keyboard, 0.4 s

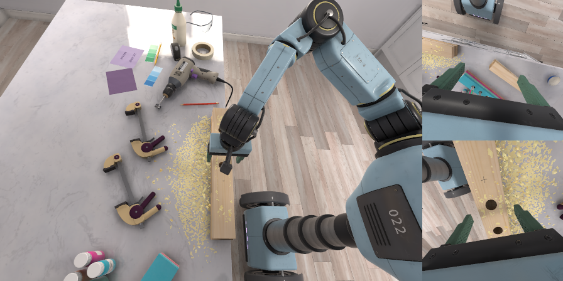R 103 568 242, 0 100 0, -100 0 1, 85. L 175 318 -197, 1 100 0, 0 0 -100, 110. Camera 674, 10 88 47, 99 -11 0

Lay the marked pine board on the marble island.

R> f28 q1
